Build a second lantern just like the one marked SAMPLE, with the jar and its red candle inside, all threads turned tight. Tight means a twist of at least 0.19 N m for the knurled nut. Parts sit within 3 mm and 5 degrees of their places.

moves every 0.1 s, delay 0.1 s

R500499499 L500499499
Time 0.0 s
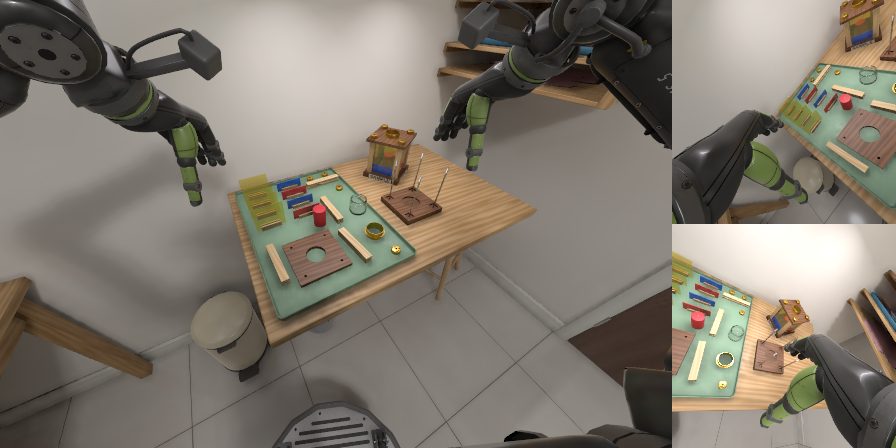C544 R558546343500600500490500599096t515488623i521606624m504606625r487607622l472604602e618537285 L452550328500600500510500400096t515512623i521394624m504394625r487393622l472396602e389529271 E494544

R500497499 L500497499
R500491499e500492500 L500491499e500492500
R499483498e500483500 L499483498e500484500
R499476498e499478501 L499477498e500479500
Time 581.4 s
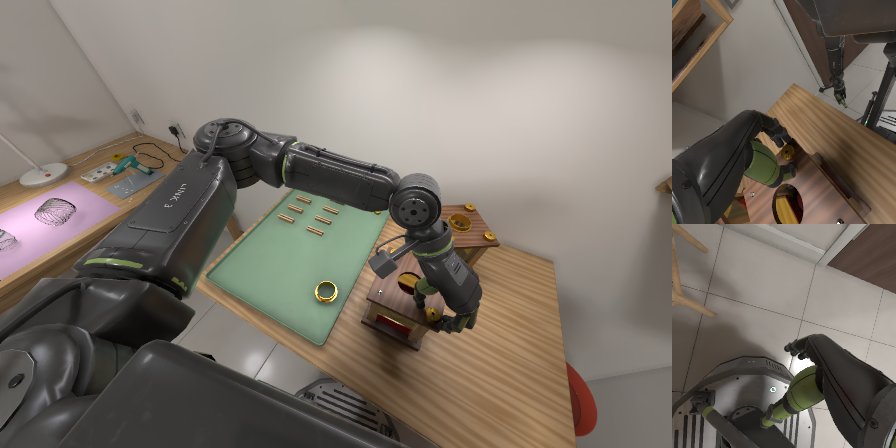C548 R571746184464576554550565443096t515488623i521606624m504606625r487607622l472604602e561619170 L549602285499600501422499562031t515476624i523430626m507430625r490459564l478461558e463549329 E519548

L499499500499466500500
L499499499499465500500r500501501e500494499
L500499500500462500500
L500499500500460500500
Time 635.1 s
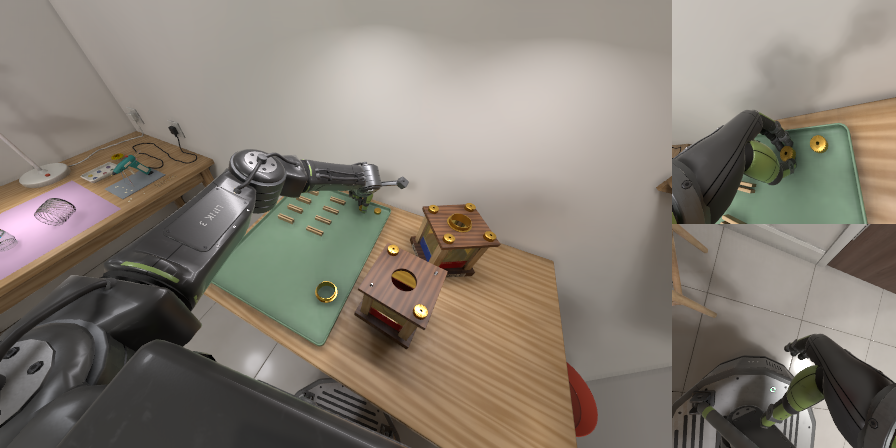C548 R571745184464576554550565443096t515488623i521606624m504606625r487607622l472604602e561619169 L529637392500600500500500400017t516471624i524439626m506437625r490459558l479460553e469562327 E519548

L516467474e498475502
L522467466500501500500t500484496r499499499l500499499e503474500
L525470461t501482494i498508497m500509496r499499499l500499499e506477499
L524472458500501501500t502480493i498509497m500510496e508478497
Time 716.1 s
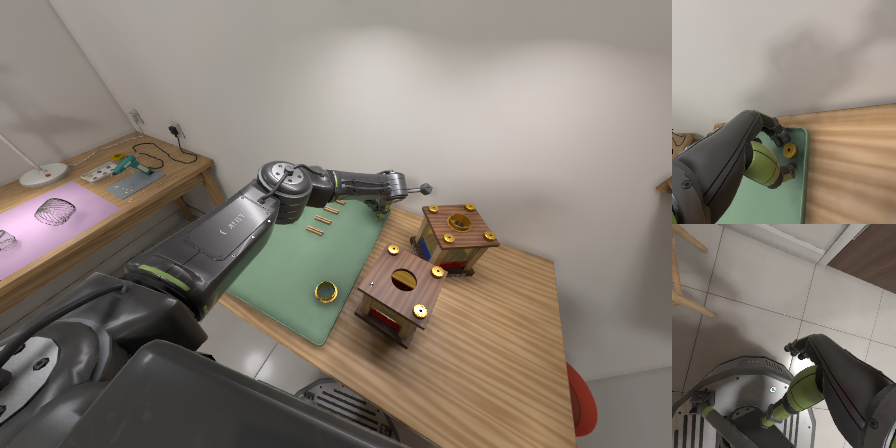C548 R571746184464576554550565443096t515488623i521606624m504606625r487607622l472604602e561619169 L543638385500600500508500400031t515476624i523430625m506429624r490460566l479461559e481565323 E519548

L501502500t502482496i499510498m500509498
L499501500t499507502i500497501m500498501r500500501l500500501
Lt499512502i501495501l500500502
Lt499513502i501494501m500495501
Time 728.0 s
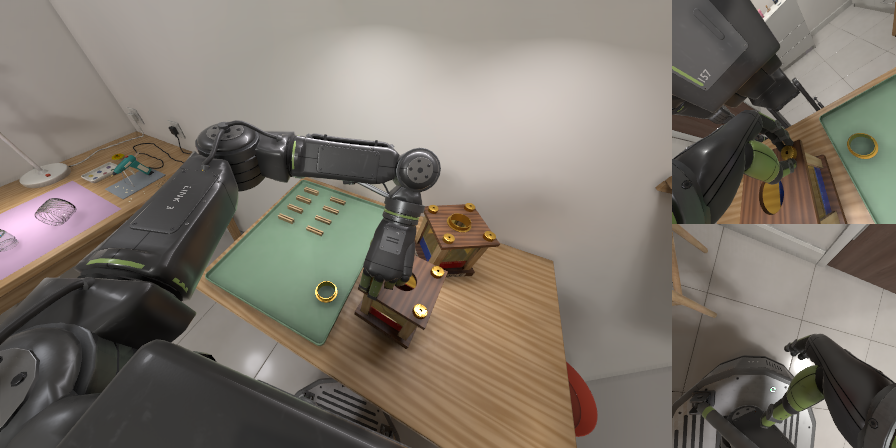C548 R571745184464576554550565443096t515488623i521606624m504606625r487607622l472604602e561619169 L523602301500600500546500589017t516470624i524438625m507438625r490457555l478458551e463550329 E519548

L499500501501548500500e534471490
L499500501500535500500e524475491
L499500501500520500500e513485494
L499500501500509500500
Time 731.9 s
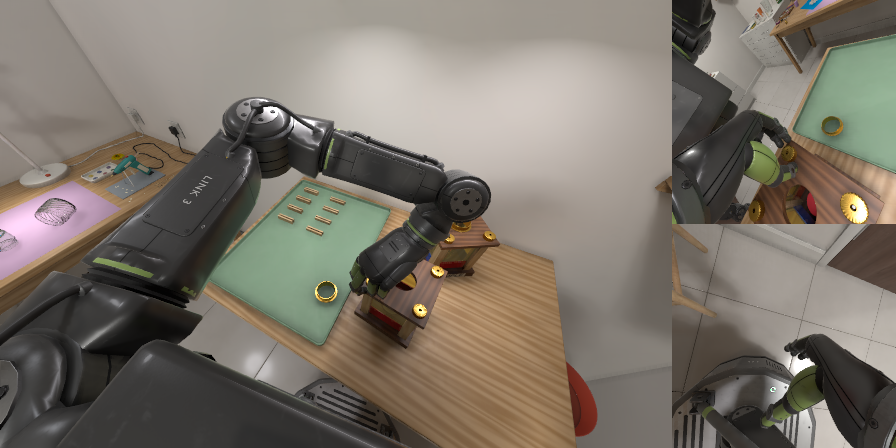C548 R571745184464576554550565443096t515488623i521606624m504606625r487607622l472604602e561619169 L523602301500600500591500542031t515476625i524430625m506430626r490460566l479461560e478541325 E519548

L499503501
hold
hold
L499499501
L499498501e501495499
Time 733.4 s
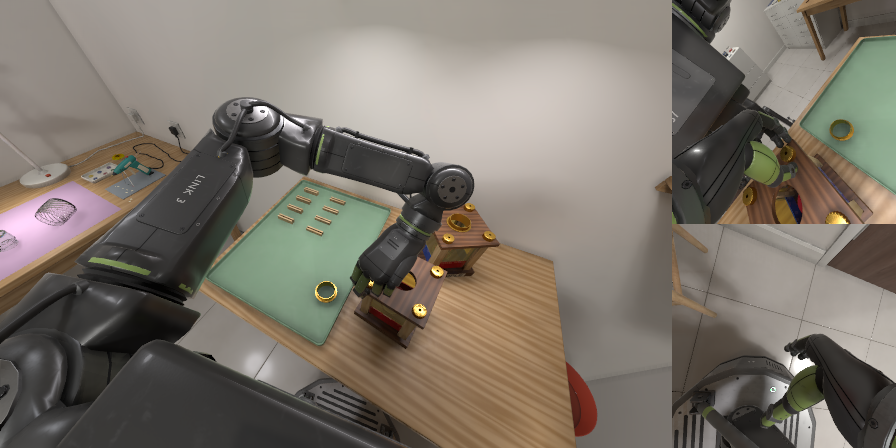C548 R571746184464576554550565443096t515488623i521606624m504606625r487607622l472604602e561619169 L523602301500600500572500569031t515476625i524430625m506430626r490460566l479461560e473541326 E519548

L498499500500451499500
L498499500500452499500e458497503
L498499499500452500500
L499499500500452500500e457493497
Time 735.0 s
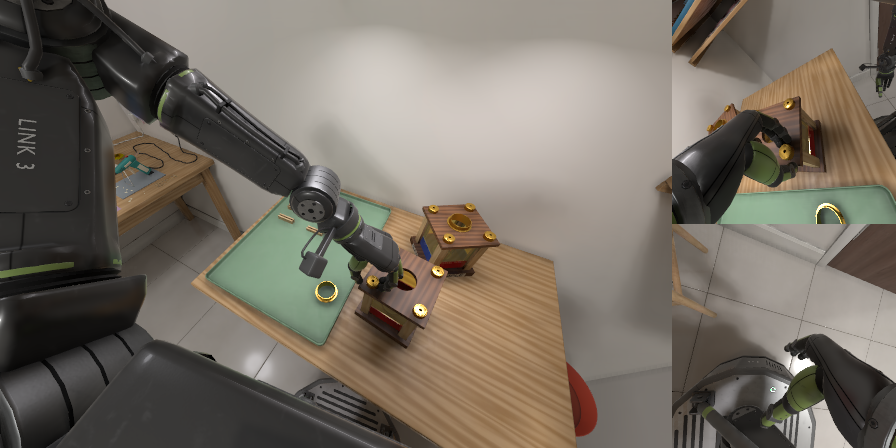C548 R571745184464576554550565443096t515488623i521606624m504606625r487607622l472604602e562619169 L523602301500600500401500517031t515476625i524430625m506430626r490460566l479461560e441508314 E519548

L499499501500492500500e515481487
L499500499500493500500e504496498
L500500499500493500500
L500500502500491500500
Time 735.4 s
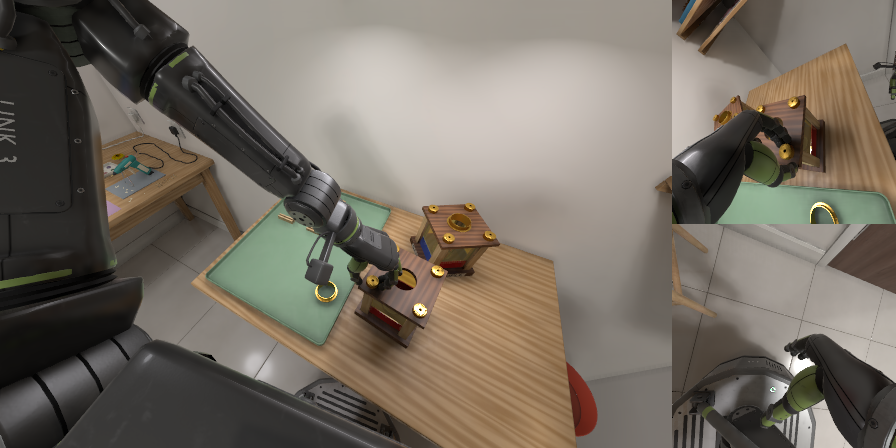C548 R571746185464576554550565443096t515488623i521606624m504606625r487607622l472604602e561619170 L522602301499600500400499506031t515476625i524430625m506430626r490460566l479461560e445501310 E519548

L499500502500491500500
L499499501500490500500
L500499500500488500500
L501499500500490500500
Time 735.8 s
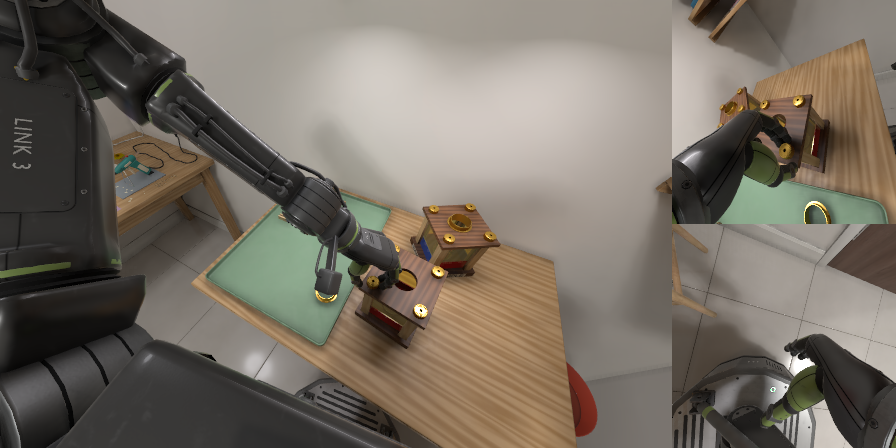C548 R571745184464576554550565443096t515488623i521606624m504606625r487607622l472604602e562619169 L522602301500600500400500492031t515476625i524430625m506430626r490460566l479461560e439510315 E519548

hold
hold
hold
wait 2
L500500501
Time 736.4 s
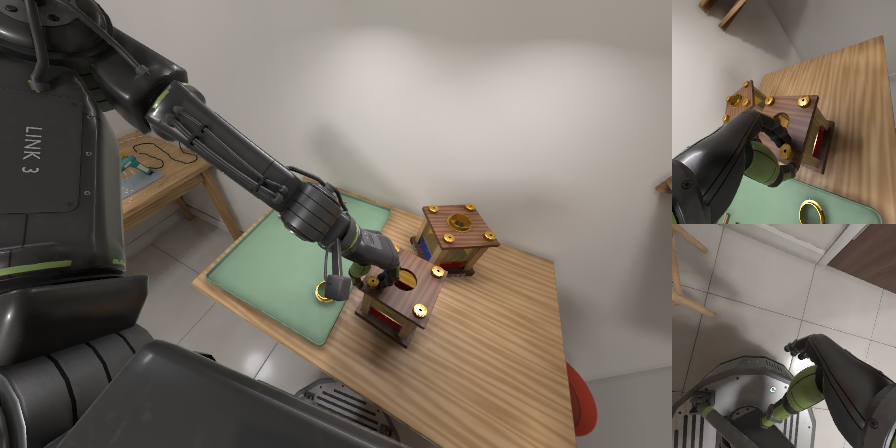C548 R571746184464576554550565443096t515488623i521606624m504606625r487607622l472604602e562619170 L523602301500600500401500483031t515476625i524430625m506430626r490460566l479461560e438513317 E519548

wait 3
L502499501
L503499501t500495500i500505500m500506500
hold
Lt500495500i500505500m500506500
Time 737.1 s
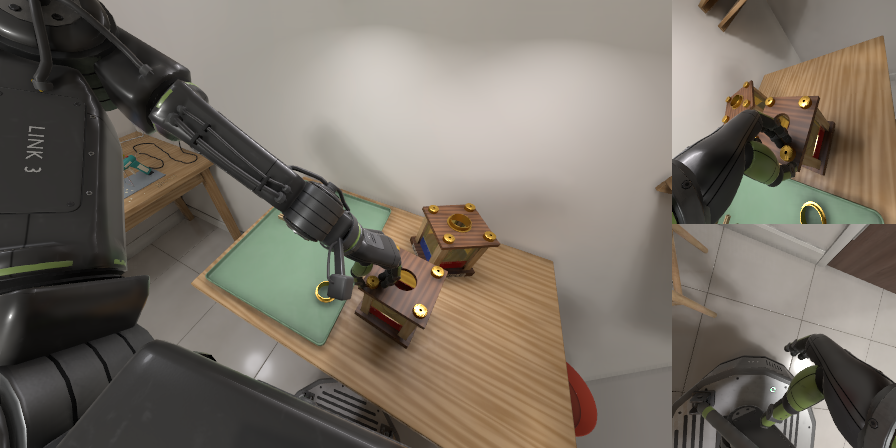C548 R571746184464576554550565443096t515488623i521606624m504606625r487607622l472604602e562619170 L523602301500600500401500483026t515474625i524432625m506433626r490460566l479461560e439513317 E519548

L500500501t500496499m500502499
Lt501485496i499507498m500507497r500500498l500499498
Lt502475491i498511496m500511495r500500497l500500497
L500499501500502500500t502473490i498511496m499512495
L500499501500510500500i498511496m499513494r500500497l501500497e497500499
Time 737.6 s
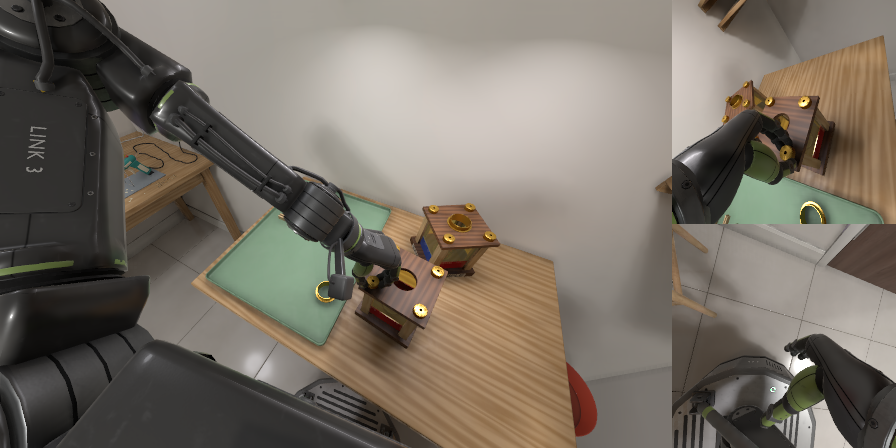C548 R571746184464576554550565443096t515488623i521606624m504606625r487607622l472604602e562619170 L523602301500600500401499484018t516470624i524438625m507437625r490460564l479461558e439513317 E519548

L500500500500520500500t501478492i499510497m499512495r500500497e502492495
L500499501500522499500l501499498e504491495
L501499502500519499500t500483495i499507498m500509497r500500497l500500498
L501499501500518499500t500484495m500508497l500500498e485531514
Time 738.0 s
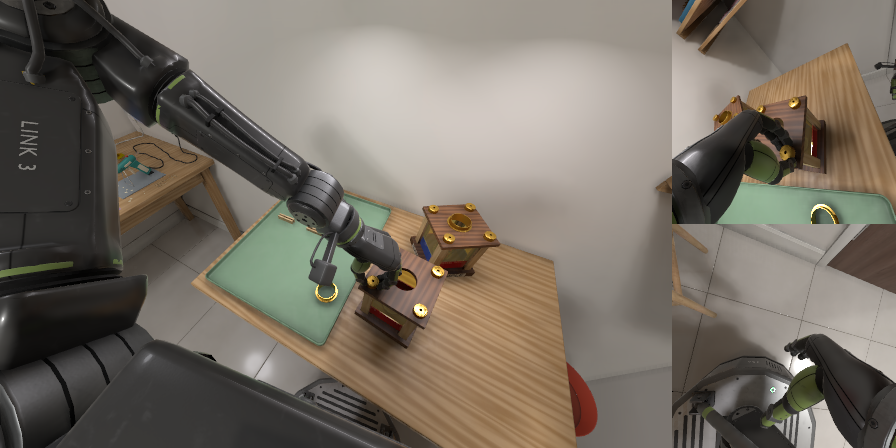C548 R571745184464576554550565443096t515488623i521606624m504606625r487607622l472604602e562619169 L523602301500600500400500510017t516469624i524438625m505438625r491460561l479460555e439510315 E519548

L500499501500518500500r500500497l500500498e481543517
L500499501499518500500t498484495i499505498m501506497l500499498e486543515
L500499500500524500500t498486496m501505498r499499498e490549515
L500499500500534500500
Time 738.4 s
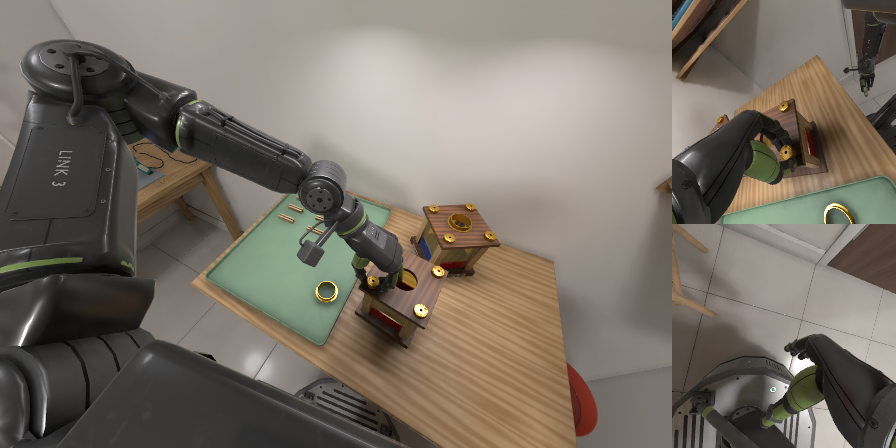C548 R571745184464576554550565443096t515488623i521606624m504606625r487607622l472604602e562619169 L523602301499600500407500537017t517470624i524437625m506437625r491460558l479460552e433525321 E519548

L500499501500542499500m500507498l500499499
L500499501500546499500t499485495i499507498m499508497r500499499
L500499501500547500500e534516509
L500499500500547500500
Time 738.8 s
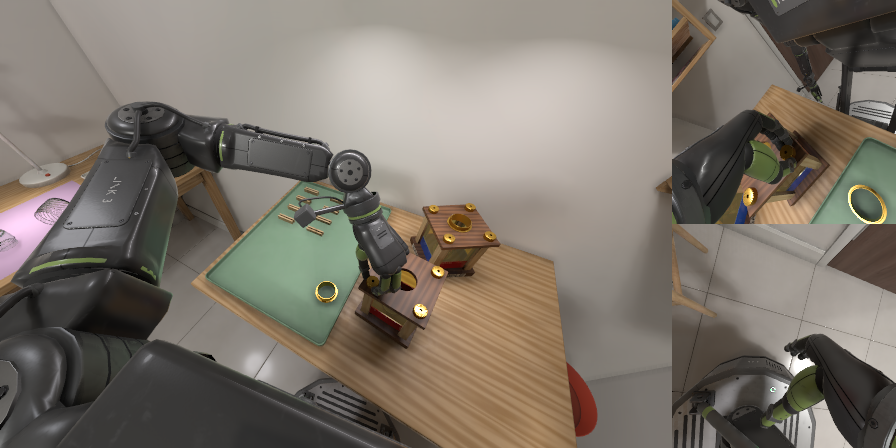C548 R571745184464576554550565443096t515488623i521606624m504606625r487607622l472604602e562619169 L523602301500600500446500584017t516469624i524437625m506437625r490459557l478459551e438542327 E519548

L500499500500547500500r500498499
L500499500500546500500t498485495e543505503
L500499500500546500500m501509496
L500499500501547500500e542493496
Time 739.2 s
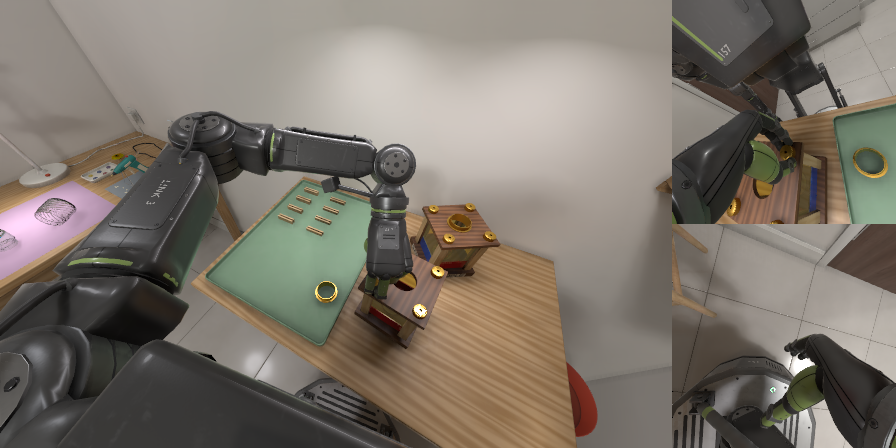C548 R571746184464576554550565443096t515488623i521606624m504606625r487607622l472604602e561619169 L523602301500600499514500599017t516469624i524437625m505437625r490457556l478459551e455547329 E519548

L500499500501547500500e540489494
L499499500501547500500
L499499500501540500500t499491498i499504499m500505498e527496494
L499499500501527500500t500499500i500501500m500501500e519492494
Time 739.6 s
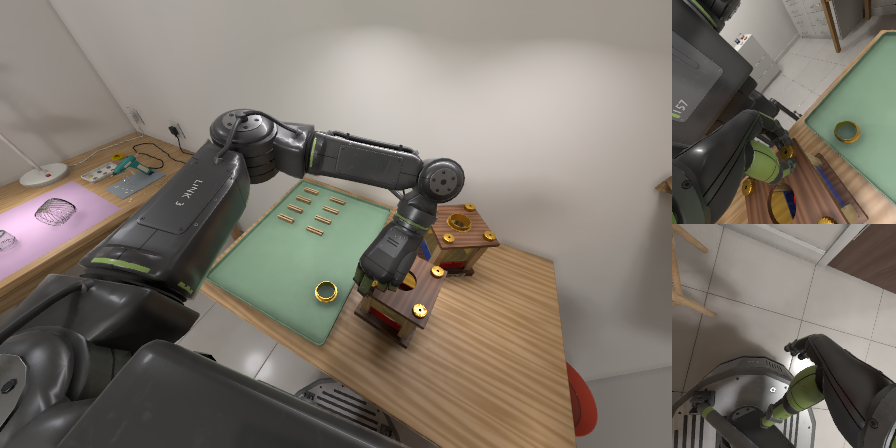C548 R571746184464576554550565443096t515488623i521606624m504606625r487607622l472604602e561619169 L523602301500600499574500567018t516469624i524437625m507437625r490457556l478459551e471545327 E519548

L499499500501515500500t500502500i500498500m500498500
Lt500503500i500496500m500496500e505493498
L499499501501496500500t500504500i500495500m500495500e499491499
L499500501501484500500i500497500e493492501
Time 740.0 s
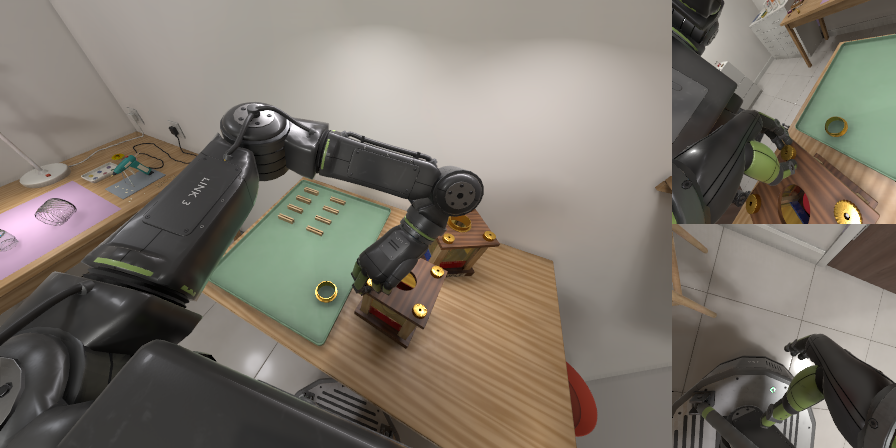C548 R571746184464576554550565443096t515488623i521606624m504606625r487607622l472604602e561619170 L523602301500600500585500552024t516472624i524434625m507434625r490457556l478459551e476543326 E519548

L498500501500472500500t500502500m500497500r500501502l500501502
L498499501500461500500t499502500i500499500r500502506l500502505
L498500501500455500500r500501505l500501504
L499500501500454500500r500501503
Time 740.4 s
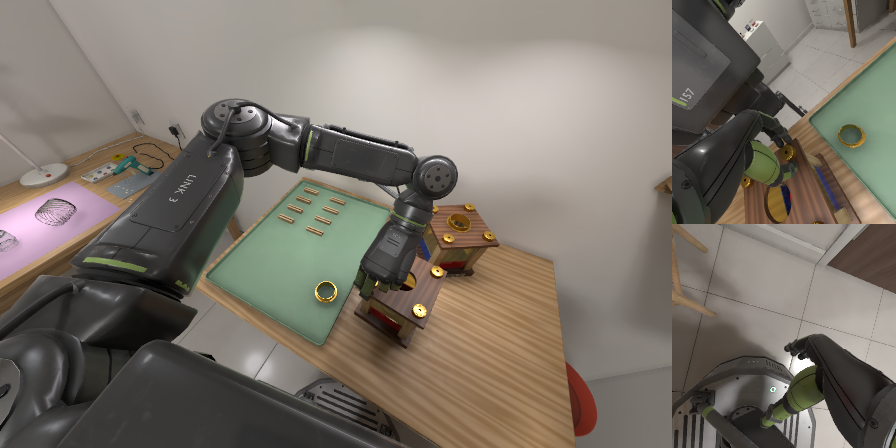C548 R571746184464576554550565443096t515488623i521606624m504606625r487607622l472604602e561619170 L523602301500600500552500585030t516475624i524432625m507430625r490459560l478460554e469542327 E519548

L499499500500454500500i500499500r500502503l500500502e461499503
L499499499500455500500r500502504
L499499500500454500500e458494498
L499499500500454499500l501500502
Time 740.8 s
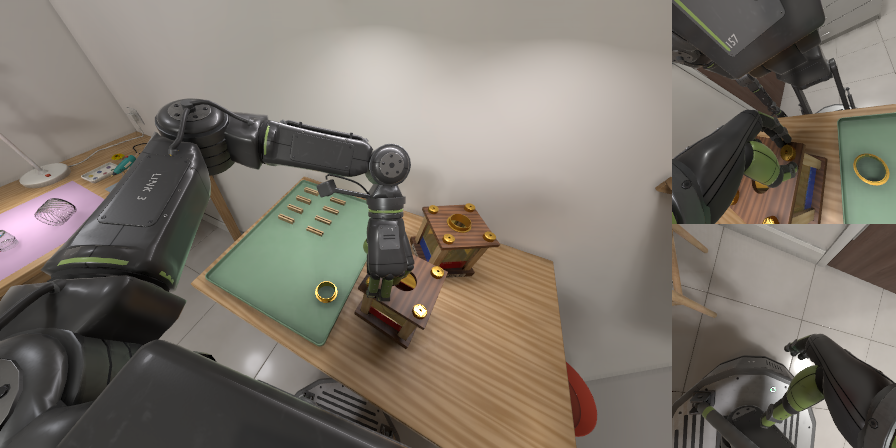C548 R571746184464576554550565443096t515488623i521606624m504606625r487607622l472604602e561619170 L523602301499600500485500599031t515476624i524430625m507430625r490461564l478460557e453542329 E519548

L499499500500454499500r500499501e461486492
L499500500500455500500r500499501
L499499500500456500500l500500501e475472487
L500499499501460500500
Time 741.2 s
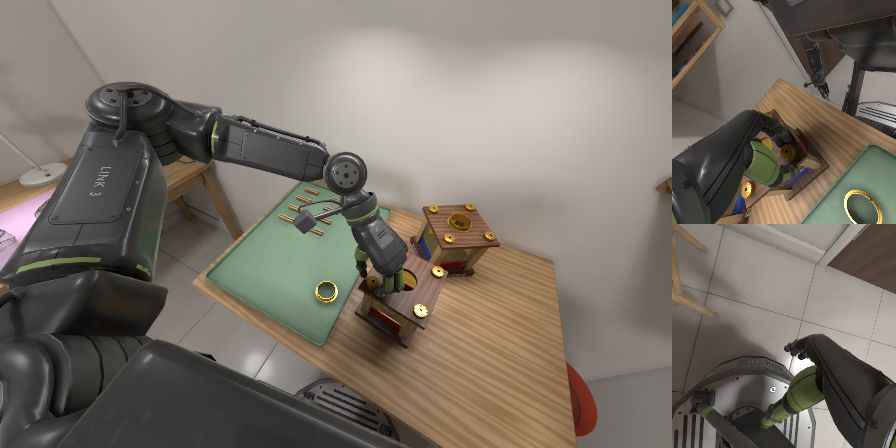C548 R571745184464576554550565443096t515488623i521606624m504606625r487607622l472604602e562619169 L523602301499600500425500566031t515476624i524430625m507430625r490460566l479460558e437536326 E519548

L500499499501464500500l500501501
L501499499500472499500
L501499500500480499500e513462485
L500500501500484500500
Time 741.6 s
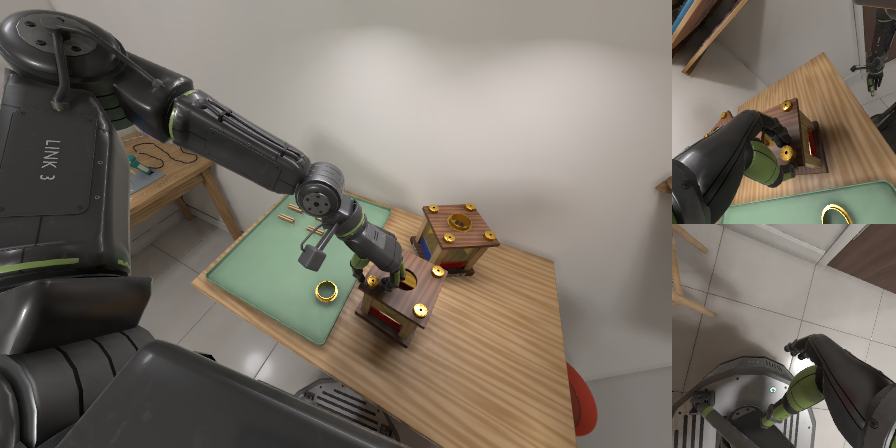C548 R571745184464576554551565443096t515488623i521606624m504606625r487607622l472604602e562619169 L523602301500600500403500524031t515476624i524430625m507430625r490460566l479461559e435520320 E519548

L500500501500485501500
L499500499499486501500
L500499499499486500500
L500499501500485500500t500495500i499504500m500505500
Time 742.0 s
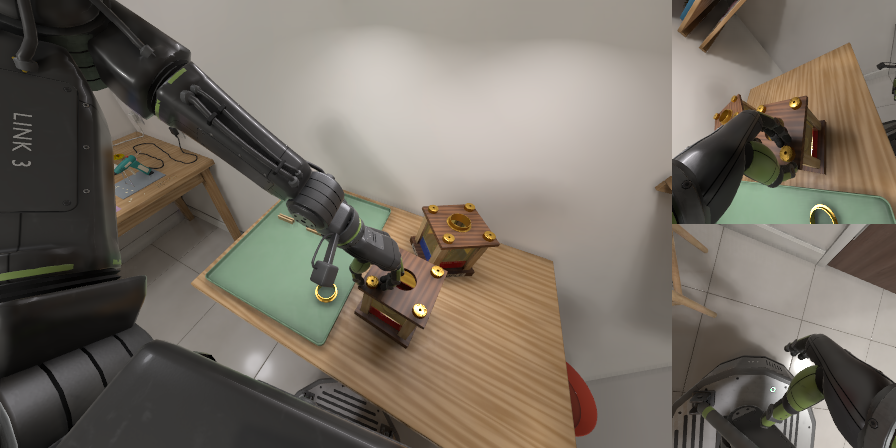C548 R571746185464576554550565443096t515488623i521606624m504606625r487607622l472604602e561619170 L523602301499600500400499502031t515476624i524430625m507430625r490460566l479461559e442506314 E519548

L499499502500486500500
L500499502500489499500m500506500
L500500501500494499500t500496500i500504500
L500500500500498500500t500496499i500501500m499503499
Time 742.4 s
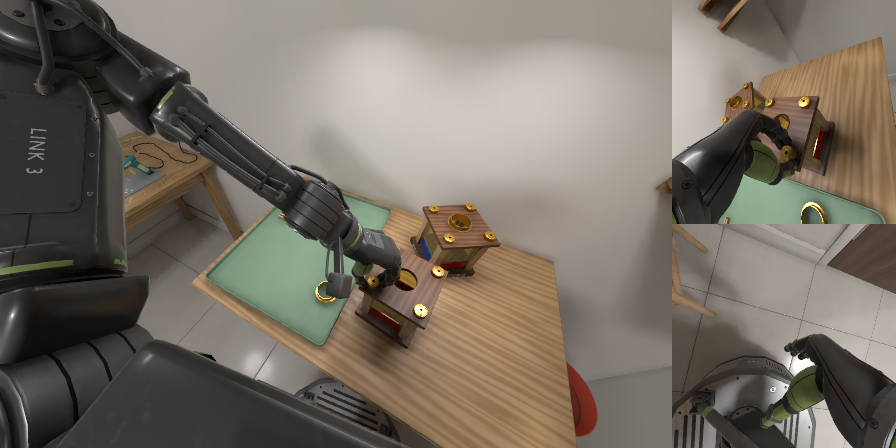C548 R571745184464576554550565443096t515488623i521606624m504606625r487607622l472604602e562619169 L524602301500600499401500484023t515472625i523434625m507435626r490460566l479461559e438514317 E519548

Lt502481494i499507498m499509496r500500498l500499498
L500500500500505500500t503470488i498512496m499514493r500500497l501500497e499501500
L500500500500515500500t503472489l501499497e499498499
L500499501500522500500t503471488i499513496m499515494r500500497l501499497e503492496
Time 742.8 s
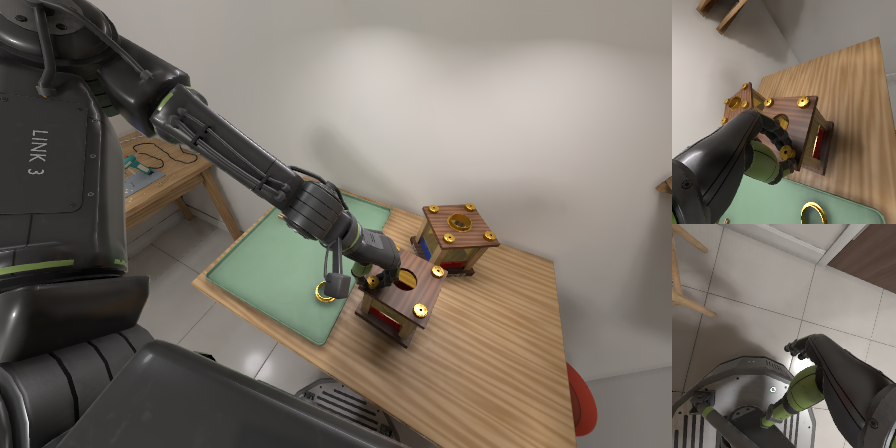C548 R571745184464576554550565443096t515488623i521606624m504606625r487607622l472604602e562619169 L523602301500600500401500489017t515469624i523437624m506437625r490460564l479461557e437515318 E519548

L501499501500522500500t503473489i499512496r500500497e499501500
L501499501500520500500t501475490m500513495l500500498e490523509
L501499500500520499500t500476491i498510497m501510496r500500497l500500498e484539515
L500499500500520499500t498479493i498508498m501508497l500500498e486543515
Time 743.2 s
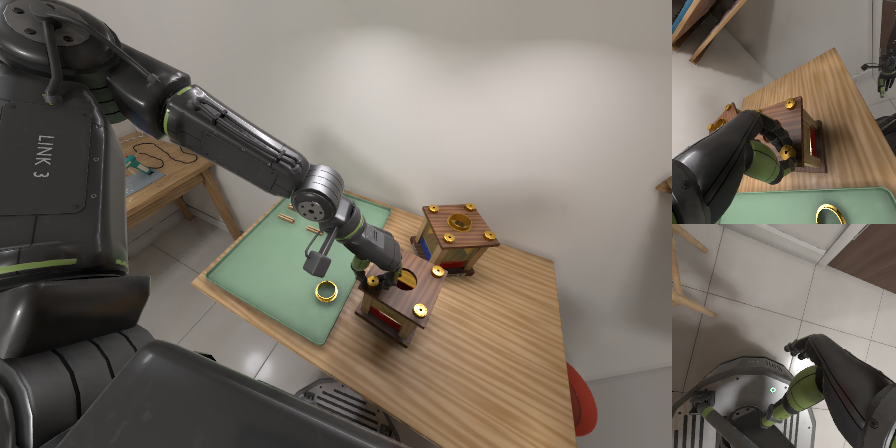C548 R571745184464576554551565443096t515488623i521606624m504606625r487607622l472604602e562619169 L523602301499600500402500521016t517469624i524437624m505438625r490460561l479460554e436517319 E519548

L500499500500526500500t498483494i499506498m500507497r500499497l500499498e492550515
L500499501500536500500t497486495i499505498m500506497l500499498
L500499501500543500500t497490497i500504499m500505498
L500499500500545500500r499499499l500499499
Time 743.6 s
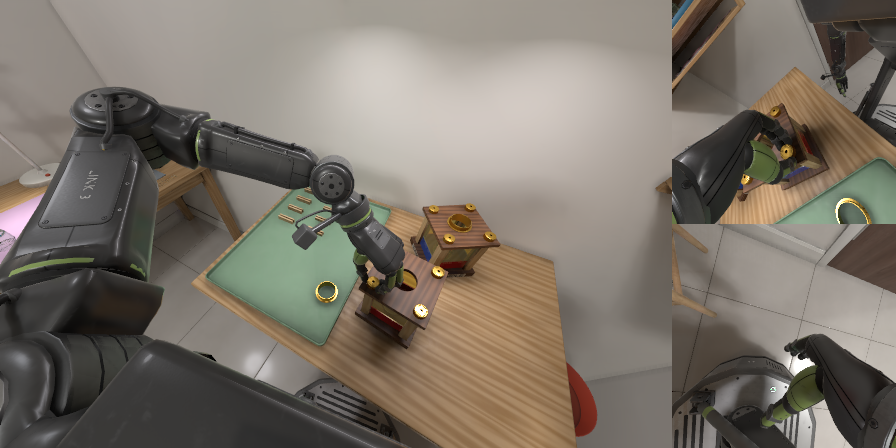C548 R571746184464576554550565443096t515488623i521606624m504606625r487607622l472604602e562619170 L523602301500600500421500562017t517468624i524436625m506437625r491459557l479459552e433537325 E519548

L500499500500546500500t498485496i499508498m500509497
L500499501500546500500t499483495m500509496r499499499e539511507
L500499501500547500500i498508498m500510496r500499499
L500499501500547500500t499485495e543503502
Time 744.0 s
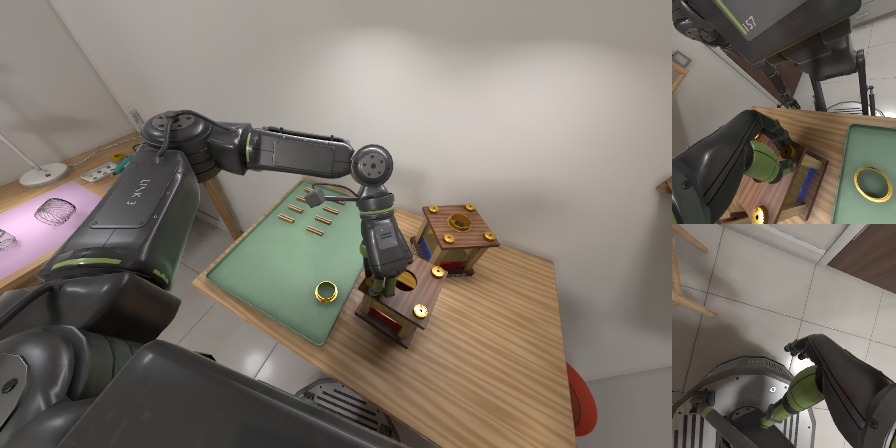C548 R571746184464576554550565443096t515488623i521606624m504606625r487607622l472604602e562619169 L523602301500600500479500598017t516469624i524436625m506436625r490458556l478458551e446546329 E519548

L499499500500546500500t498487496i499507498m500508497r500499499
L499499500500547500500t498488496i499506498e541493496
L499499500500547500500t498489497m499507498
L499499500501546500500t499489497i499504499e533494494
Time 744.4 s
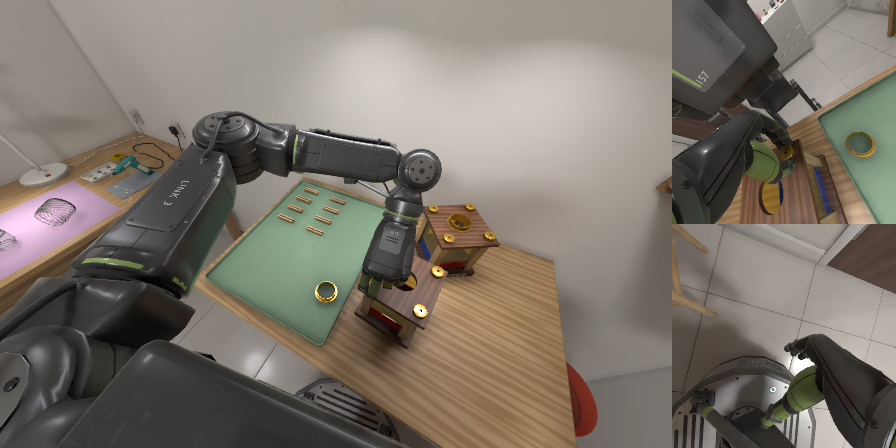C548 R571745184464576554550565443096t515488623i521606624m504606625r487607622l472604602e561619169 L523602301500600499548500588018t515469624i524437625m507436626r490457556l478458551e464546328 E519548

L499499500501539500500t500494498i500503499m500504498e527491493
L499499500500527500500t500499500i500501500m501500500e518487494
L499499500500515500500t500502500i500498500m501498500e511486495
Lt500504500i500496500m500496500
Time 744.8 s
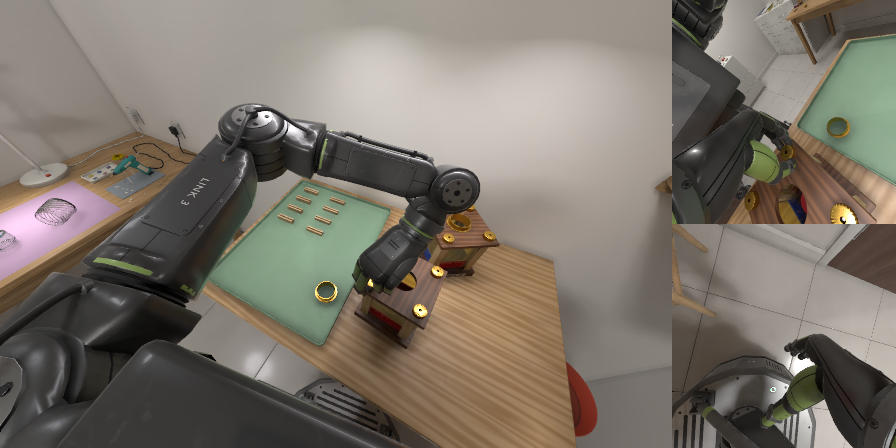C548 R571746184464576554550565443096t515488623i521606624m504606625r487607622l472604602e561619170 L523602301500600500584500554020t515471624i524436625m507436626r490457556l478458551e475543326 E519548

L498499501500501500500t500505500i500494500m500494500r500501502l500501501
Lm500495499r500501504l500502503
Li500498500l501503504
Lr500501506l501501505
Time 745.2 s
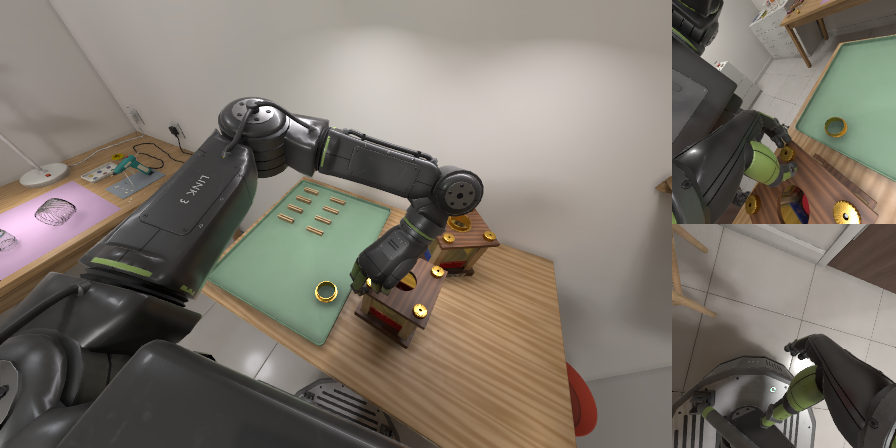C548 R571746184464576554550565443096t515488623i521606624m504606625r487607622l472604602e561619169 L523602301500600500586500551030t515475624i524430625m507430625r490458559l478460553e476541325 E519548

Lm499500500
L499500500500495500500m500501500r500500503l500500503
L499500501500484500500r500500502
L499500501500471500500r500500502l500500502
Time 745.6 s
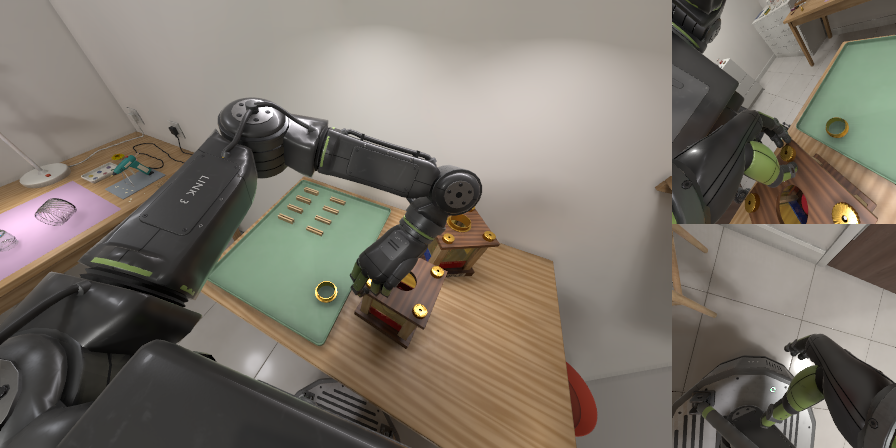C548 R571746184464576554550565443096t515488623i521606624m504606625r487607622l472604602e561619170 L523602301500600500583500556031t515476624i524430625m506430625r490459563l479461558e476541326 E519548

L499500501500461500500e474501506
L499499501500456500500
L499499501501454500500r500501501e464496504
Re498501500 L499499500500454500500
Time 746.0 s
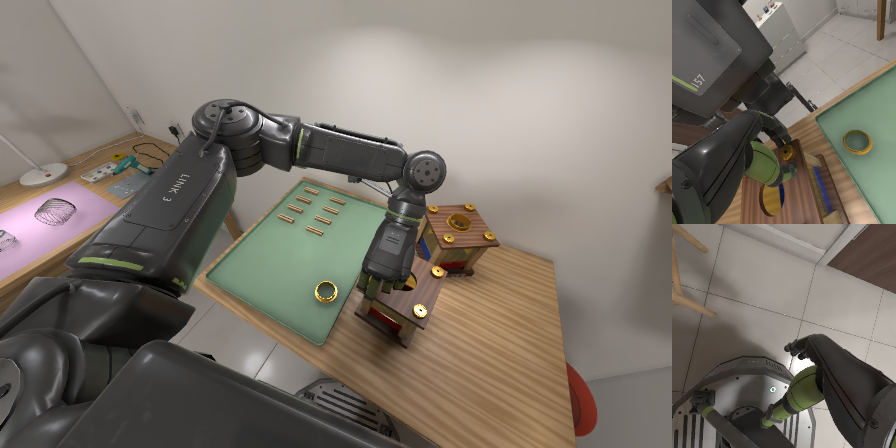C548 R571746184464576554550565443096t515488623i521606624m504606625r487607622l472604602e561619169 L523602301500600500536500593031t515476624i524431625m507430625r490459565l478460559e466542328 E519548

L499499500500454499500
L499499500500454499500
L499499500500455500500e460490495
L499499500500455500500
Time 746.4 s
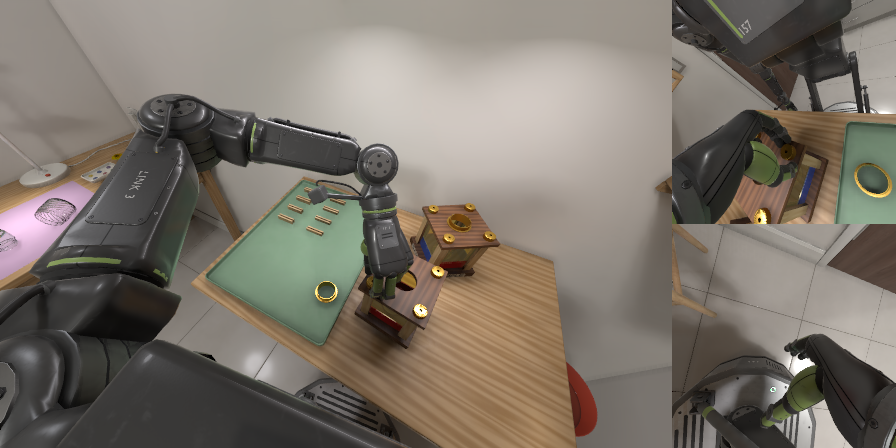C548 R571745184464576554550565443096t515488623i521606624m504606625r487607622l472604602e561619169 L523602301500600500468500595031t515476624i524431625m507430625r490460566l478460559e449540328 E519548

L499499500500453500500e466478489
L499499499500455499500
L500499499501459499500e486463485
L500499499500463500500
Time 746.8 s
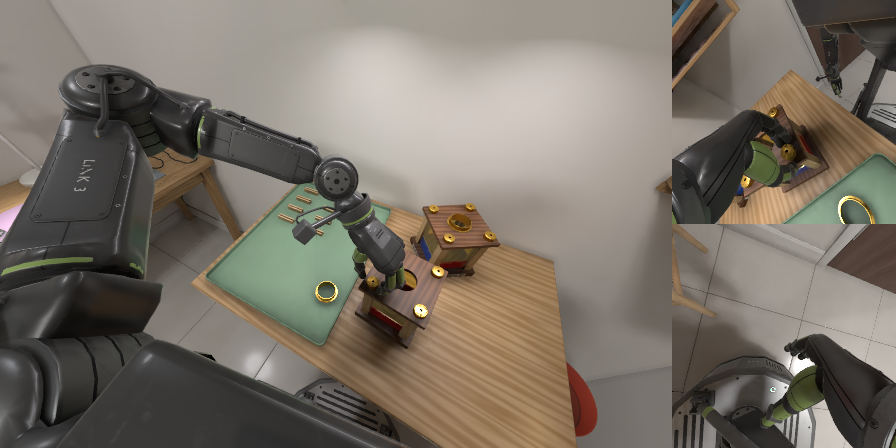C548 R571745184464576554550565443096t515488623i521606624m504606625r487607622l472604602e561619169 L523602301500600500416500554031t515476624i524431625m507430625r490460566l478460559e435531324 E519548

L501499500500474500500
L501499500500485500500e512469487
L500500500500490500500
L500500501500492500500
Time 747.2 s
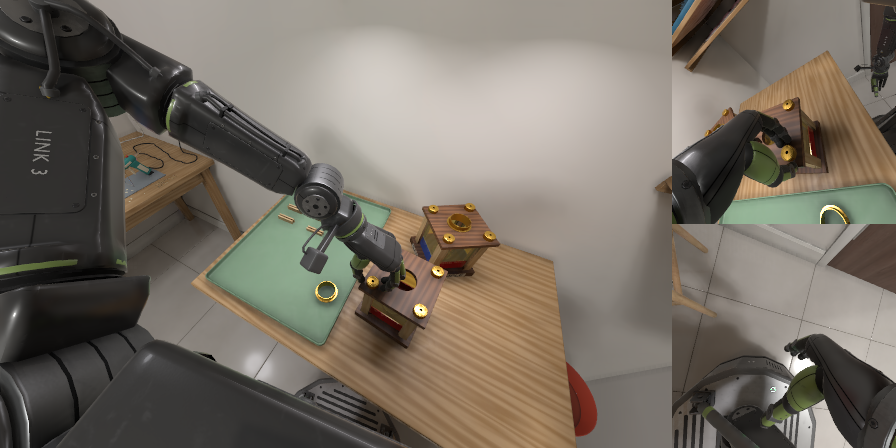C548 R571746184464576554550565443096t515488623i521606624m504606625r487607622l472604602e561619170 L523602301500600500402500522031t515476624i524431625m507430625r490460566l478460559e437515318 E519548

L500500501500492500500
L500499501500491500500e522471483
L500499501500491500500e520474484
L500500499500492501500e504495497
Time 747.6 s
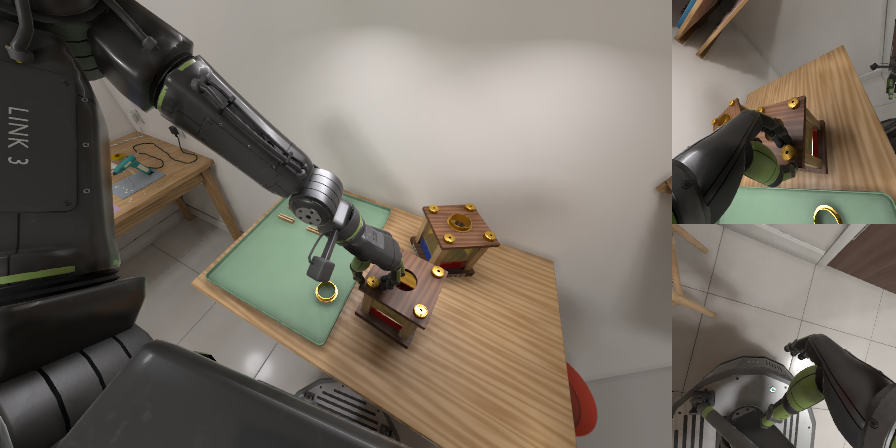C548 R571746184464576554550565443096t515488623i521606624m504606625r487607622l472604602e561619170 L524602301500600500400500509031t515476624i524431625m507430625r490460566l478460559e445504312 E519548

L499500498500492500500
L499499501500491499500e477527517
L499499503500491500500t500495500i500504500m500504500e483523513
L500500502500489500500
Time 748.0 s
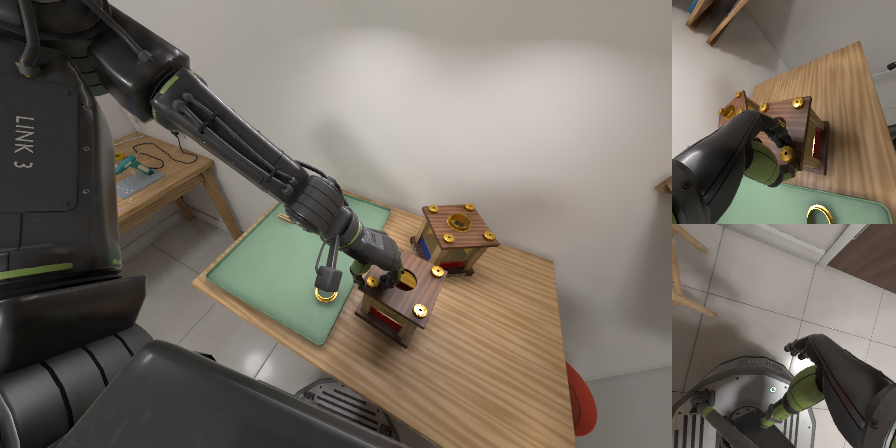C548 R571746184464576554550565443096t515488623i521606624m504606625r487607622l472604602e561619170 L523602301500600500400500496030t515476624i524431625m507431625r490460566l478460559e441508314 E519548

L501500500500488500500t500495500i500504500m500504500
L501499500500492500500t500499500
L500499500t501489497i499504499m499504499r500500499l501500499
Lt503476492i498510497m499509496r500500497l501500498
